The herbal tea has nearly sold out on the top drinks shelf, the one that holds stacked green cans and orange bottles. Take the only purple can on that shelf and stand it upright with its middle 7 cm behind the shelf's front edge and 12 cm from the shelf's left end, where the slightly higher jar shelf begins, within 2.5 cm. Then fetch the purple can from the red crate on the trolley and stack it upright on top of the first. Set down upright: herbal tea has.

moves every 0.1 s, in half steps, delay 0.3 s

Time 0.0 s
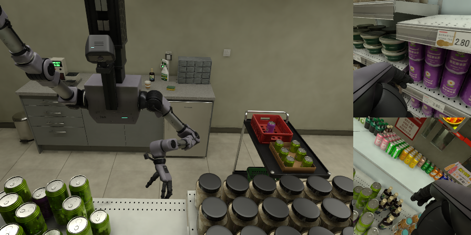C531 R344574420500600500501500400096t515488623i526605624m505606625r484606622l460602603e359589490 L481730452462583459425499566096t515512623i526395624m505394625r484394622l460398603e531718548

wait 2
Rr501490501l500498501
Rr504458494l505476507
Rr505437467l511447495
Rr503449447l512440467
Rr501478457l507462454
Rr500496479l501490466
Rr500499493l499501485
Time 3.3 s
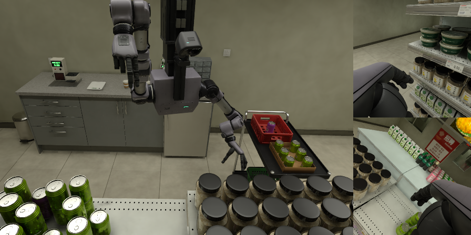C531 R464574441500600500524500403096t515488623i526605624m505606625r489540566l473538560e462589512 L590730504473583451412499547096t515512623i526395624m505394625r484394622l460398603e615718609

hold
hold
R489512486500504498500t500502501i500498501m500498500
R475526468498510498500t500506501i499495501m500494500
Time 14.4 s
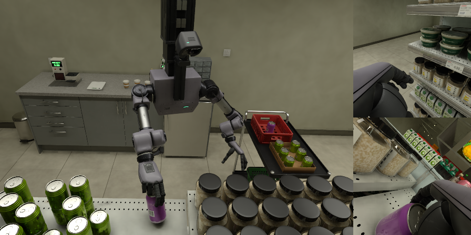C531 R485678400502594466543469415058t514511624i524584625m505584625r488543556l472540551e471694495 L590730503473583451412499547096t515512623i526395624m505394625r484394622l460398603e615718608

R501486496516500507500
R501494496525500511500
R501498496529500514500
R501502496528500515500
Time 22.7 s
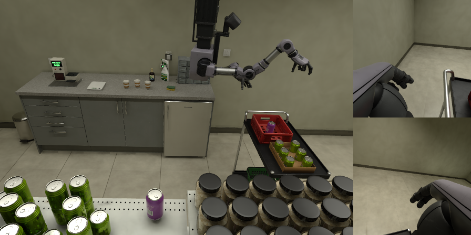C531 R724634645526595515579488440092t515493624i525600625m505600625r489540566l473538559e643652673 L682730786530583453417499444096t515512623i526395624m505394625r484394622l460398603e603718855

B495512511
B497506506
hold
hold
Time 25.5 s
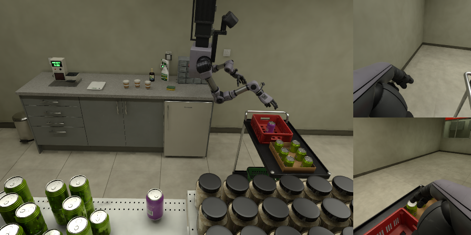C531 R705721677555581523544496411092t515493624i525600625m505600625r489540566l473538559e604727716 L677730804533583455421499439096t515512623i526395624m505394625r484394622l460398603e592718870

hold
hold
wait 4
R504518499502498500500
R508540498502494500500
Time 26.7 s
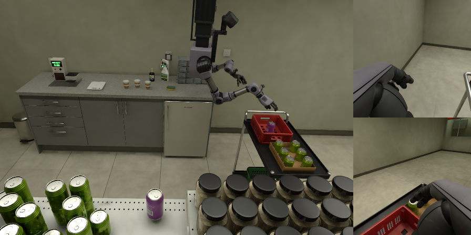C531 R706727677554580526547497412092t515493624i525600625m505600625r489540566l473538559e602728715 L677730804533583455421499439096t515512623i526395624m505394625r484394622l460398603e591718870

R517594494505484497500
R513588495505484497500
R509572496504488497500
R507552496502492500500
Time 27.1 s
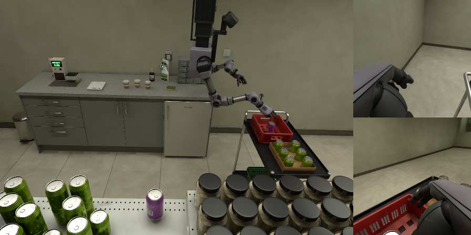C531 R709747677551578535558499418092t515493624i525600625m505600625r489540566l473538559e596732708 L677730804533583455421499439096t515512623i526395624m505394625r484394622l460398603e592718870

R506526499502496500500
hold
hold
hold
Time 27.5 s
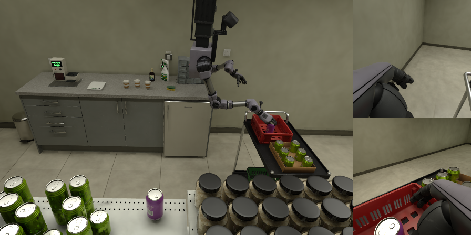C531 R711761676549577542564501423092t515493624i525600625m505600625r489540566l473538559e595733703 L677730804534583455421499439096t515512623i526395624m505394625r484394622l460398603e592718870

R508516509
R520532518
R530546527
R535554530
R532552528498500500500
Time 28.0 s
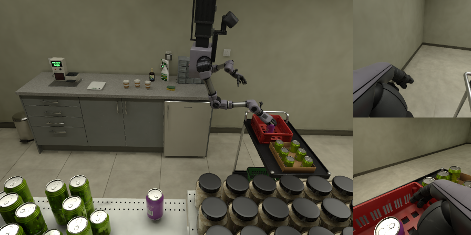C531 R712762677549576542564500423092t515493624i525600625m505600625r489540566l473538559e595732703 L677730804534583455421499439096t515512623i526395624m505394625r484394622l460398603e591718870

R528544525
R522532518
R513522512
R506512507
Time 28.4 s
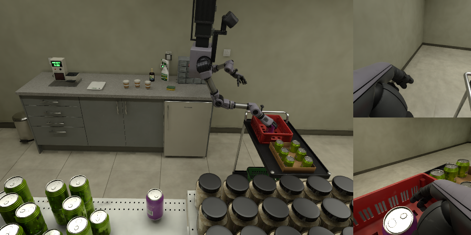C531 R719773682549577542565500424092t515493624i525600625m505600625r489540566l473538559e601729706 L677730804534583455421499439096t515512623i526395624m505394625r484394622l460398603e591718870

hold
hold
hold
R500500500500498500500t500504500i500496500m500496500
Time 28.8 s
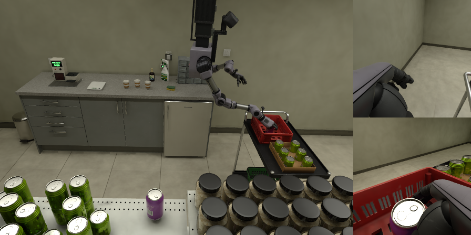C531 R722778686549577541565500424092t515493624i525600625m505600625r489540566l473538559e605727707 L677730804534583455421499439096t515512623i526395624m505394625r484394622l460398603e591718870

Rt500506500i500495500m500495500
Ri500495500m500495500
Rt500505500i500495500m500495500
Rt500505500i500495500m500495500
Rt500505500i500495500m500495500
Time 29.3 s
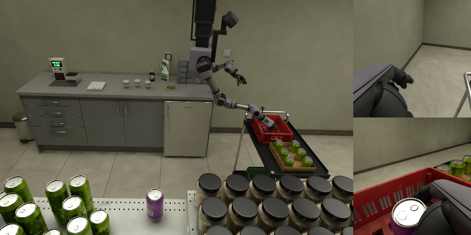C531 R722778686548577542565500424085t515497624i525597625m505597625r489540566l473538559e605727707 L677730804534583455421499439096t515512623i526395624m505394625r484394622l460398603e591718870

Rt500505500i500495500m500495500
Rt500505500i500495500m500495500
Rt500505500i500495500m500495500
Rt500505500i500495500m500495500
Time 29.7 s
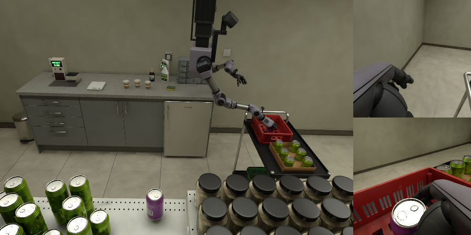C531 R722778686548577542565500424073t515503624i524591625m505591625r489540566l473538559e605727707 L677730804534583455421499439096t515512623i526395624m505394625r484394622l460398603e591718870

Rt500505500i500495500m500495500
Rt499500500i500499500m500499500
Rt501517499i499492500m500492499r500500499l500500499
Rt502534494i499484498m500484497r500500497l500500497
Rt504547487i498477496m500478494
Rt504545487m500478494r500500497
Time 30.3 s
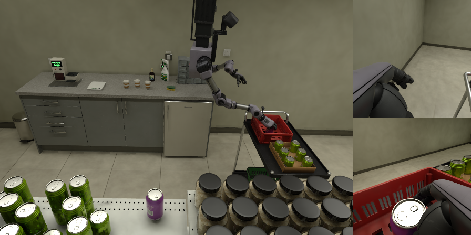C531 R722778685548577542565500424061t515508624i524584625m505585625r489540566l473538559e605727706 L677730804534583455421499439096t515512623i526395624m505394625r484394622l460398603e592718870

Rt504546486i498475496m500475494r500500497l500500498
Rl500500498
Rr500500497l500500498
Rr500501497l500501498
hold
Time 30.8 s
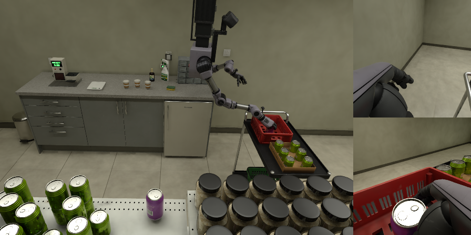C531 R722778686548577542565500424057t515511624i524583625m505584625r489540562l473538556e605727707 L677730804534583455421499439096t515512623i526395624m505394625r484394622l460398603e591718870

Rr500501498l500501498
R500502498
Rr500501498l500501498
R500502498
R500502498
hold
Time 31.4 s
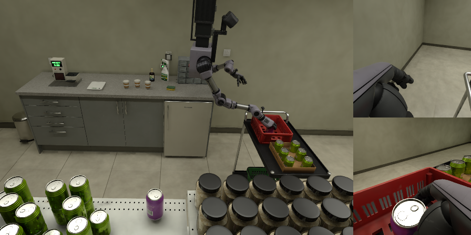C531 R722778686548577542565500424057t515511625i524582626m505584625r488541557l473539553e605727706 L677730804534583455421499439096t515512623i526395624m505394625r484394622l460398603e591718870

hold
R500486500
R500466500
R502436500
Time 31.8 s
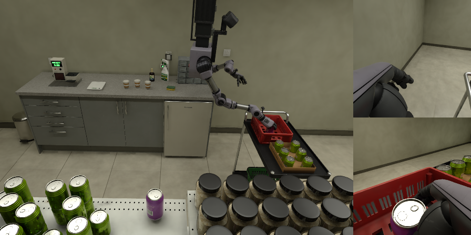C531 R722778685548577542565500424057t515511625i524582626m505584625r488542556l472540551e605727706 L677730804534583455421499439096t515512623i526395624m505394625r484394622l460398603e591718870

R504412499t507546485r500501500
R504394499
R502384500
R499384494500500498500
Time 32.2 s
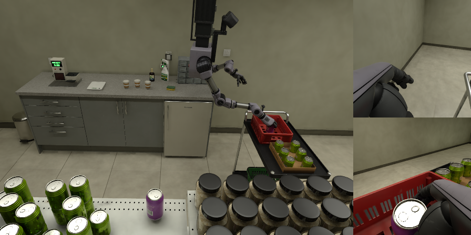C531 R722771685548577542565500424057t513511624i524582626m505584625r488542556l472540551e604728707 L677730804533583455421499439096t515512623i526395624m505394625r484394622l460398603e592718870

R495388487500502498500
R486390472500504500500
R477398458500504500500
R468404443500506500500t507546486
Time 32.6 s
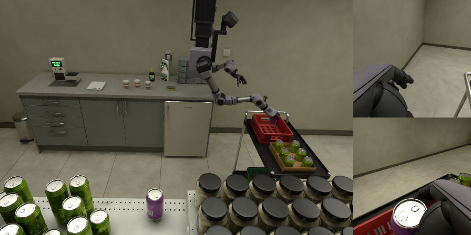C531 R722749685549577541565500424057t514511624i524582626m505584625r488543556l472540551e605727709 L677730804533583455421499439096t515512623i526395624m505394625r484394622l460398603e592718870

R462414434500508500500
R459420431500508500500
R459422429500508500500
R459422429500508500500
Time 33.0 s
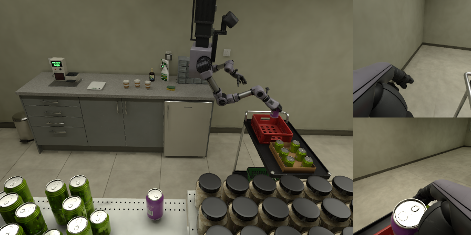C531 R717727676551577539562500421057t514511624i524582626m505584625r488543556l472540551e608726703 L677730804533583455421499439096t515512623i526395624m505394625r484394622l460398603e592718870

R457420427500508500500
R457422429500508500500
R457420427500508500500
R459422429500508500500
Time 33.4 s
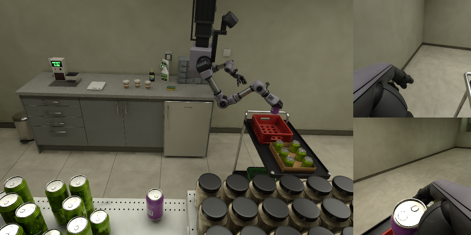C531 R708710661553577536556500417057t515511624i524582626m505584625r488543556l472540551e608724689 L677730804533583455421499439096t515512623i526395624m505394625r484394622l460398603e592718870

R459422429500508500500
R459424429500508500500
R457422429500508500500
R457424431500508500500
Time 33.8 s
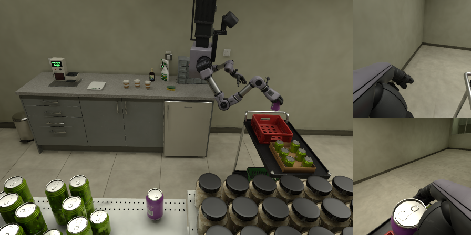C531 R698693646555577533551500414057t515511624i524582626m505584625r488543556l472540551e606718669 L677730804533583455421499439096t515512623i526395624m505394625r484394622l460398603e592717870

R457422427500508500500
R459422427500508500500
R459422429500510500500
R457422429500510500500
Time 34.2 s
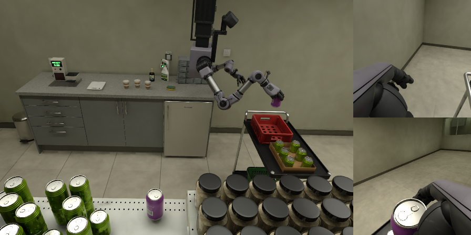C531 R689677630557577529546500411057t515511624i524582626m505584625r488543556l472540551e600706648 L677730804533583455421499439096t515512623i526395624m505394625r484394622l460398603e592717870

R457422429500508500500
R457424431498508498500
R461430437498508498500
R469444449500506500500
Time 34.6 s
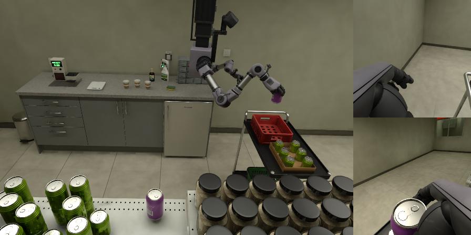C531 R680661615559577526540500408057t515511624i524582626m505584625r488543556l472540551e593691633 L677730804533583455421499439096t515512623i526395624m505394625r484394622l460398603e592718870

R478458462500506500500
R488476480
hold
hold
